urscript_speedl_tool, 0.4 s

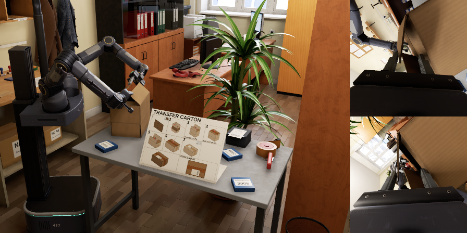R -266 684 1980, 20 25 95, -58 81 -9, 61. L -261 683 2202, -20 25 -95, 58 81 9, 52. Base. Camera 932, 1 37 93, 100 -2 0

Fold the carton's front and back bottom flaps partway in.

speedl(in_tool([-0.022, -0.061, -0.122, 0.01, 0.01, 0.01]), a=5) # right
rq_move(149) # right
speedl(in_tool([-0.017, -0.065, -0.116, 0.00, 0.00, 0.02]), a=5) # left
rq_move(51) # left
set_base([0.000, 0.000, 0.000])
